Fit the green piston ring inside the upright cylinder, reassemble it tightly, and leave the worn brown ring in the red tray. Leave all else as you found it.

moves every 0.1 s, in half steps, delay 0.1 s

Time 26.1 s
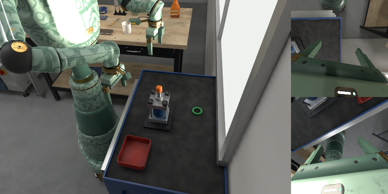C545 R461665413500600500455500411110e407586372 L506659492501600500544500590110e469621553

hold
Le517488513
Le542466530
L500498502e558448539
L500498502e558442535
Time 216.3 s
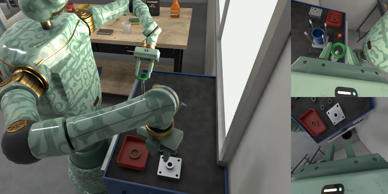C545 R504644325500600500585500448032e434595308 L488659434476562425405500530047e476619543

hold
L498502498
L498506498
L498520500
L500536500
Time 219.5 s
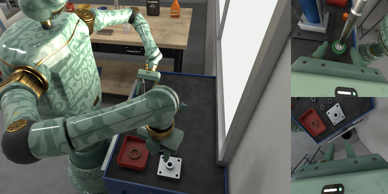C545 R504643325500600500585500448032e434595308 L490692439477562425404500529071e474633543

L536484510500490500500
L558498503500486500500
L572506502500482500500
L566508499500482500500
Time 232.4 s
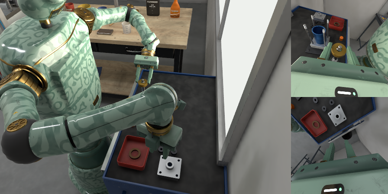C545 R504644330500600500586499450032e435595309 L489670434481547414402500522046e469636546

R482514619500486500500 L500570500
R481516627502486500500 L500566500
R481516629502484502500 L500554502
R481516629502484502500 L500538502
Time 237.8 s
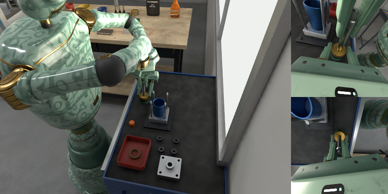C545 R490675436501600500404500472015e469598371 L489690434481547414402500522046e468644544

R498500500502374502500
R498500500502374502500
R498500500500374502500
R498500502500374502500
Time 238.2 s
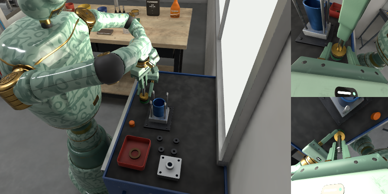C545 R490675436500600500462500408015e469597371 L489690434481547414402500522046e468644544

R498500502500382502500
R498500500500426502500
R498500500500470502500
hold
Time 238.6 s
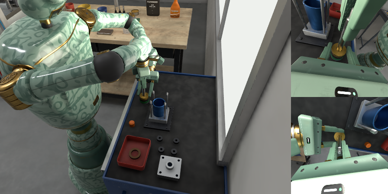C545 R490675436500600500527500404015e468596371 L489690434481547414402500522046e468644544

hold
R498500500500516500510
R498500500500536500509
R500500500500572502500
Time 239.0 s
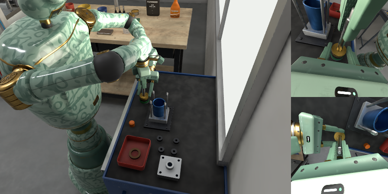C545 R490675436501600500521500402025e468596371 L489690434481547414402500522046e468644544

R500498500500606502500
R498498500500622500500
R498500500498624500500
R498500500498626500500e502510496
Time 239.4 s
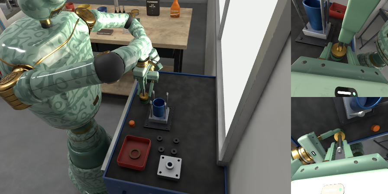C545 R490675436500600500449500414024e469597371 L489690434481547414402500522046e468644544

R500500500500626500500
R500498500500624498500
R500500498500624498500
R500500500500624500500
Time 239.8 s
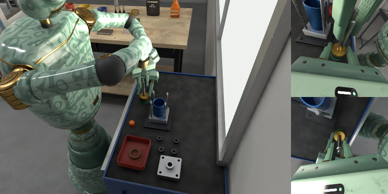C545 R490675436500600500401500486024e469599370 L489690434481547414402500522046e468643544

R500500500500626500500
R500498500498626500500
R498498500498626500500
R498500500500626500500
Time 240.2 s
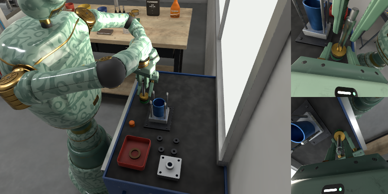C545 R490675436500600500428500569024e470601370 L489690434481547414402500522046e468643544

R500500500500624498500e502516492
R500498500500624500500
R498498500500624500500
R498500500498626500500
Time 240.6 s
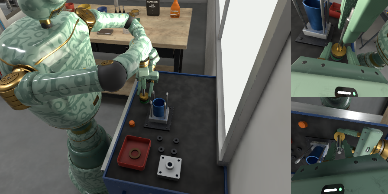C545 R490675436500600500509500600024e470604368 L489690434481547414402500522046e468644544

R500500500498624500500
R500500500500626500500
R500500500500626500500
R498500498500624500500
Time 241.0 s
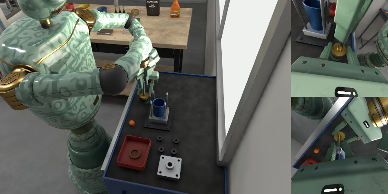C545 R490675436500600500584500555024e470607368 L489690434481547414402500522046e468644544

R498498500500614500483e502524496
R498498500500560500500
R500500500500494500500
R500500500500432500500
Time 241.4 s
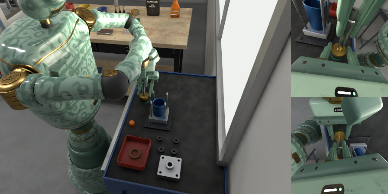C545 R490675436500600500600500498015e471610367 L489690434481547414402500522046e468643544

R500500500500394500500
R500500500500378500500 L498500502
R498500500500376500500
R498500500500374500500
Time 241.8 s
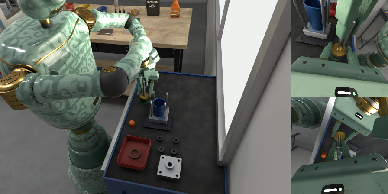C545 R490675436500600500575500566015e470606368 L489690434481547414402500522046e468643544

R500500500500374500500
R500500500500374500500
R500500500500374500500
R500500500500374500500
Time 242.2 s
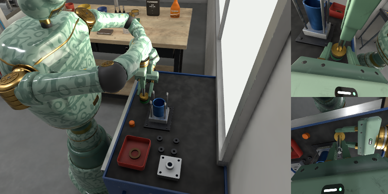C545 R490675436500600500495500600015e470603369 L489690434481547414402500522046e468643544

R500500500500374500500
R500498500500374500500
R500498500500374500500
R500498500502374500500 L500500500
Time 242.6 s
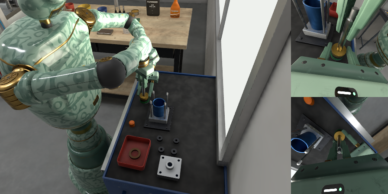C545 R490675436500600500418500558015e469600370 L489690434481547414402500522046e468643544

R498498500502376500500
R498498500500374500500
R500498500500376500500 L500500502
R500498500500376502500 L500500502
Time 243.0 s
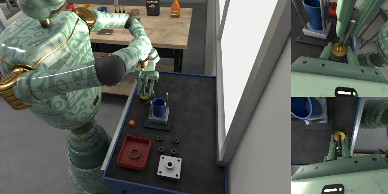C545 R490675436501600500404501472015e469598371 L489691434481547414402500522046e468644544

R498498500500376502500
R498498498500374502500
R498498500500374502500
R498498500500376502500
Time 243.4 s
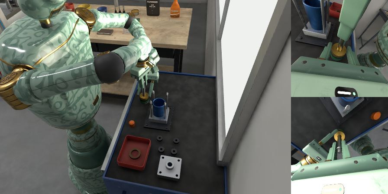C545 R490675436500600500462500408015e469596371 L489691434481547414402500522046e468644544

R498498500500382500500
R498498498500424500500
R498498498500470502500
hold
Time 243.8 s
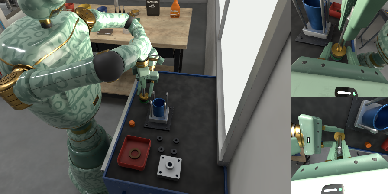C545 R490675436501600500527500404015e468596371 L489691434481547414402500522046e468644544

hold
R498498500498516500510
R498498500498536500509
R500498500500572502500
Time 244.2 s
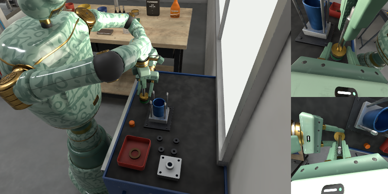C545 R490675436501600500521500402025e468596371 L489691434481547414402500522046e468644544

R500500500500604502500 L500500500
R500500500500622500500
R498500500500626498500e502510492
R498500500500624500500
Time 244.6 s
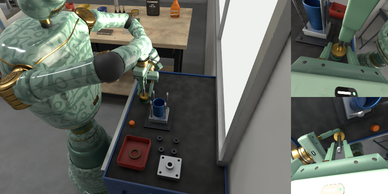C545 R490675436500600500449500414024e469597371 L489691434481547414402500522046e468644544

R500500500500624500500
R500500500500626500500
R500500500500626500500
R500500500498626500500
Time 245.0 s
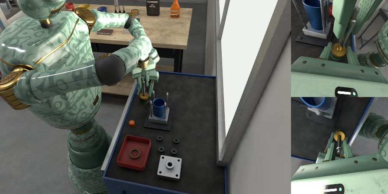C545 R490675436500600500401500486024e469599370 L489691434481547414402500522046e468644544

R500498500498624500500
R500498500500624500500
R500500500500626498500
R498500500500626500500
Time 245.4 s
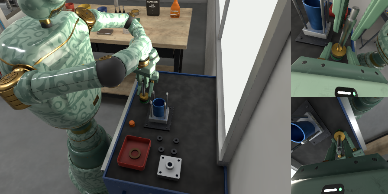C545 R490675436500600500428500569024e469601369 L489691434481547414402500522046e468644544

R498500500500624500500
R500500500498624500500e502518494
R500500500498624500500
R500500500500624500500
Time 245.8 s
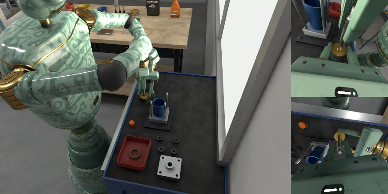C545 R490675436500600500509500600024e470604369 L489691434481547414402500522046e468643544

R500500500500624500500
R498500500498626500500
R500498500498624500500
R500498500500624500500
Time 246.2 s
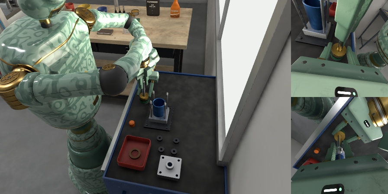C545 R490675436500600500584500555024e470607368 L489691434481547414402500522046e468644544

R500500500500614500483
R498500500500560500500
R500500500500494500500
R500500500500434500500
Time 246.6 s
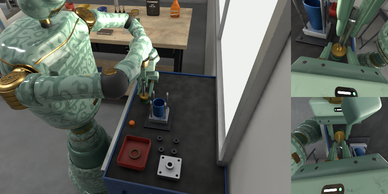C545 R490675436500600500600500499015e471609367 L489691434481547414402500522046e468643544

R498500500500394500500
R498500500500376500500
R498500500500374500500
R498500500500374500500
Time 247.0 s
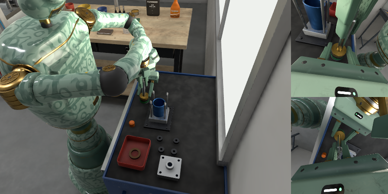C545 R490675436500600500575500566015e470605368 L489691434481547414402500522046e468643544

R500500500500376500500
R500500500500374500500 L500500502
R498500500500374500500
R498500500500376500500
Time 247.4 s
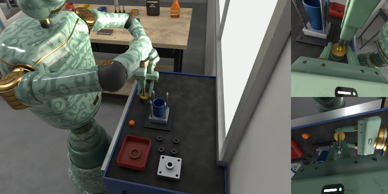C545 R490675436500600500495500600015e470602369 L489691434481547414402500522046e468644544

R498500498500374500500
R500500498500374500500
R500500498500374500500
R500500498500374500500
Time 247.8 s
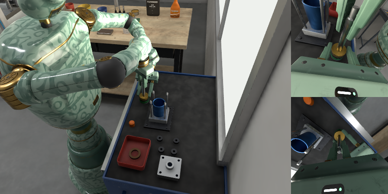C545 R490675436500600500419500558015e469599370 L489691434481547414402500522046e468644543

R500500498500374500500
R500500498500376500500
R500500498500376500500 L500500502
R500500498500374500500
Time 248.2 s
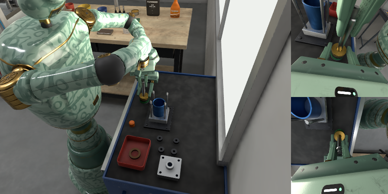C545 R490675436500600500404500473015e469597371 L489691434481547414402500522046e468644543

R500500498500374500500
R500500500500374500500
R500500500500376500500
R500500500500374500500
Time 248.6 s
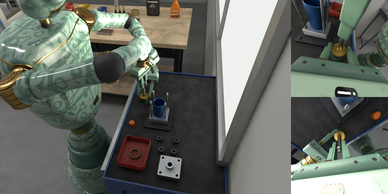C545 R490675436500600500461500408015e468596371 L489691434481547414402500522046e468644543

R500498500500382502500 L500500502
R500498498500424502500
hold
hold
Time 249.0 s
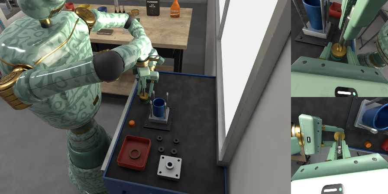C545 R490675436500600501527500404015e468595371 L489691434481547414402500522046e468644543

R500500500498500500500
hold
hold
R500498498500516500510
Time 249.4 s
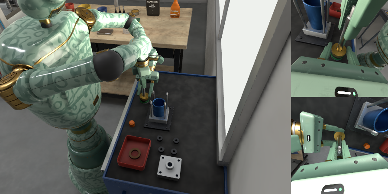C545 R490675436500600500528500404015e468595372 L489691434481547414402500522046e468644544

R500498498500536500509
R500500498498572500500
R498500500498604500500e502510496
R498500502500620500500
